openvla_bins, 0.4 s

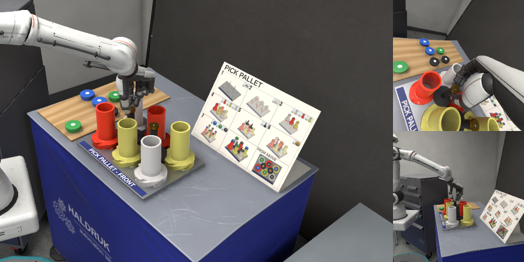R -226 -88 1588, -7 81 59, 21 -56 80, 36, tips 22 37 176, 34 95 178, 9 93 177, -14 57 94, -30 55 85. Base. Camera 1053, 6 -81 -59

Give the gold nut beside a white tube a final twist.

128 134 132 128 128 128 48 128 130 128 128 124 128 128 125 128 128 128 128 128 128 128 128 128 128
